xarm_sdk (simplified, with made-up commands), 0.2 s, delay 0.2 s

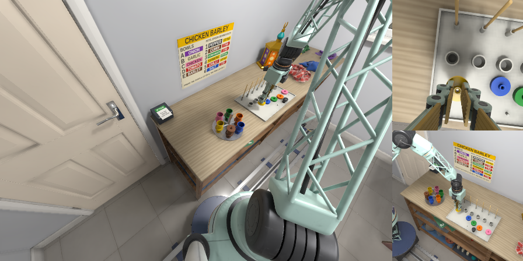R 744 -324 103, 2 -1 -100, 57 -82 2, 15. Base. Camera 53 205 736, 58 -4 -81, -7 -100 0
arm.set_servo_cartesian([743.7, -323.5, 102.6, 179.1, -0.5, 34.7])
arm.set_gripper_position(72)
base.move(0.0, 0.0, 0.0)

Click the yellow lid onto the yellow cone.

arm.set_servo_cartesian([699.4, -239.3, 134.0, 179.9, -0.1, 34.8])
arm.set_gripper_position(35)
base.move(-0.1, 0.1, 0.0)
